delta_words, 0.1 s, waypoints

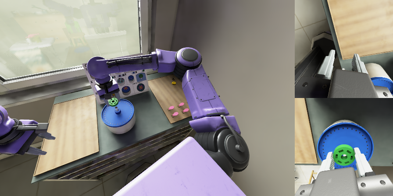R -190 426 335, 0 100 0, 84 0 55, 50. L -401 415 106, 0 100 0, 2 0 100, 44. Base. Head -32 50. Camera 612, 0 77 64, 100 0 0

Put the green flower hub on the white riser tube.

R near 2 close 10 L left 1 tipaway 0 B500500500 E500500
